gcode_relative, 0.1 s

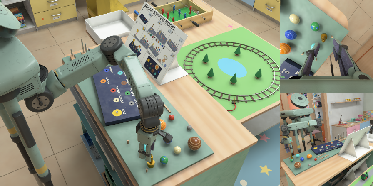R 428 -452 115, 0 0 -100, -94 -34 0, 42. Base. Camera -17 -914 1029, 48 55 -69, 75 -66 0

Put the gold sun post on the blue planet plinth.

G91 G1 X2.5 Y-0.4 Z-0.1 A0.1 B0.1 C10.1 S41.8
